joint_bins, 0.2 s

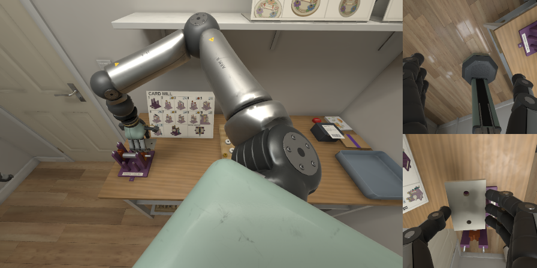R joints 116 34 -121 105 -72 11 33, 538 -220 211, 6 -8 -99, -56 82 -10, 52, tips 0 -38 145, 23 31 147, 0 31 147, -23 31 147. L joints 133 21 -129 83 -74 41 -126, 595 192 372, 0 0 -100, 0 -100 0, 126, tips 0 76 145, 23 -74 147, 0 -74 147, -23 -74 147. Torso joints 817. Base. Head -54 48. Camera 103 -64 701, 39 -54 -75, -81 -59 0

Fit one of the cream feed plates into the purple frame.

127 99 129 94 128 142 122 75 128 128 128 128 128 128 128 128 128 128 128 128 128 128 128 128 128 128 128 255 128 128 128 128 128 128 128 128 128 128 128 128 128 128 128 128 128 128
